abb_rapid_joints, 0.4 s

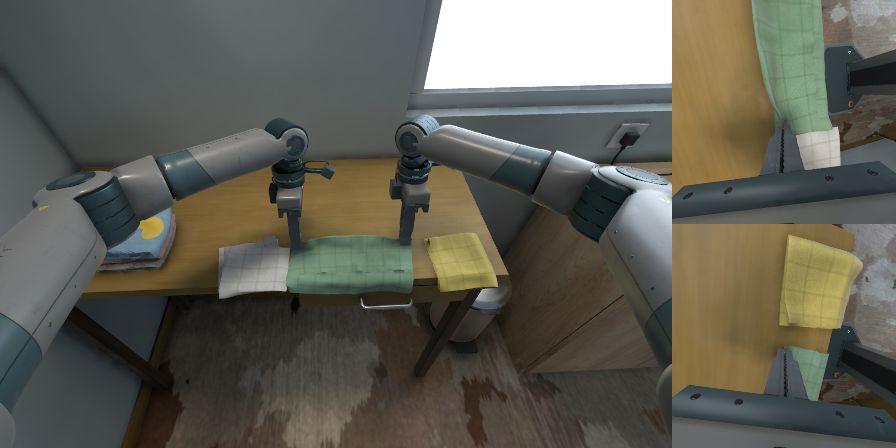R joints 70 30 -81 80 83 -94 -41, 623 -196 861, -23 -1 -97, -97 0 23, 2. L joints 71 17 -83 74 83 -94 -33, 623 67 862, -23 0 -97, -97 0 23, 2. Torso joints 767. Base. Head -3 49. Camera 135 -4 1489, 65 -3 -76, -5 -100 0
T_ROB_R: MoveAbsJ [69.8,30.0,-81.3,79.7,82.8,-94.4,-40.9], vmax, fine, tool0;
T_ROB_R: g_MoveTo 2.3;
T_ROB_L: MoveAbsJ [70.9,16.5,-82.8,74.0,82.9,-93.8,-33.2], vmax, fine, tool0;
T_ROB_L: g_MoveTo 2.3;
Set_torso [766.8];
Set_base [0.0,0.0,0.0];
Set_head [-2.9,48.7];

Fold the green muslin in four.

T_ROB_R: MoveAbsJ [69.7,30.3,-81.3,80.2,82.8,-94.5,-40.7], vmax, fine, tool0;
T_ROB_R: g_MoveTo 5.2;
T_ROB_L: MoveAbsJ [70.8,16.5,-82.8,73.8,83.3,-94.1,-33.2], vmax, fine, tool0;
T_ROB_L: g_MoveTo 5.3;
Set_base [-0.2,0.1,0.0];
